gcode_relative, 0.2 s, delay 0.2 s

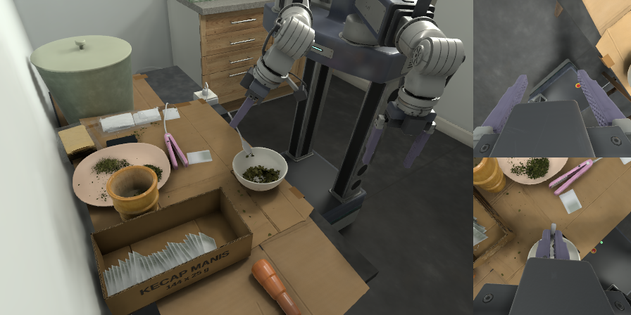R 549 239 203, 30 -35 -89, -76 -65 0, 5. L 311 506 177, 0 0 -100, 79 -62 0, 80. Camera 884 750 608, -42 -63 -65, -85 53 4

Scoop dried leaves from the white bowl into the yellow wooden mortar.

T1 G91 G1 X0.0 Y0.0 Z-13.4 A0.0 B0.0 C0.0 S5.9
T2 G91 G1 X0.2 Y-0.1 Z-13.3
